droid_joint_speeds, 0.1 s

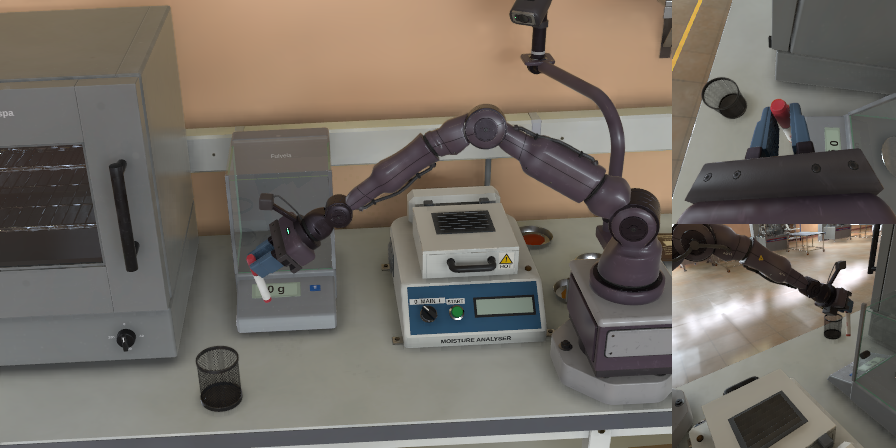R joints 20 56 17 73 -12 -2 -23, 658 -91 206, 83 0 -56, 17 -95 26, 17. Camera 535 1426 1104, -1 -88 -48, -100 3 -4

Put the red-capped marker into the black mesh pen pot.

[-0.62, 0.31, -0.45, -0.75, 0.47, 0.26, 0.47, 1.00]
